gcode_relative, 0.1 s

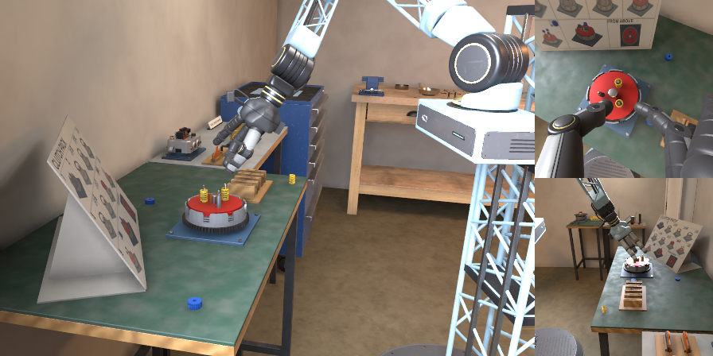R 666 -24 1010, 52 9 -85, 15 -99 -2, 35, tips 0 -30 176, 30 124 157, 0 28 178, -30 119 162. Base. Camera 664 1191 1353, -7 -95 -30, -100 6 3

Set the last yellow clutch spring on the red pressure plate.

G91 G1 X-12.1 Y-16.7 Z5.8 A-0.2 B0.6 C-4.4 S35.5
M100 (ring) 0.0 -1.1 1.0
